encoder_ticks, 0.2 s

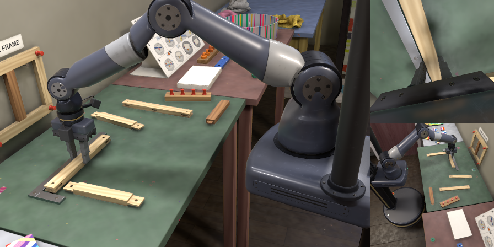R joints -25 68 48 0 64 -75, 622 260 28, 0 0 -100, -99 -17 -1, 31. Torso joints 541. Base. Camera -142 884 615, 48 -74 -47, -85 -52 -5
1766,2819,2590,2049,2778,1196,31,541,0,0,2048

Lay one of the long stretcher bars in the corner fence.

1766,2824,2591,2048,2772,1196,0,541,0,0,2048
